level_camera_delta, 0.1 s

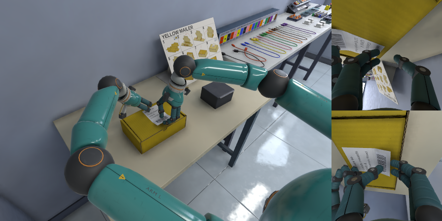R -3 545 540, -27 96 -4, 64 15 -75, 16, tips 0 -17 145, 12 16 146, -12 16 147. L -99 546 614, 33 79 52, -88 6 47, 30, tips 0 24 145, 12 -23 147, -12 -23 146. Base. Camera 1444, 0 68 73, 100 0 0

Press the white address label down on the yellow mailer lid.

R505501493495500496501t500500500i500500500m500500500 L499505500500500501501t500500500i500500501m500500500 B500500500
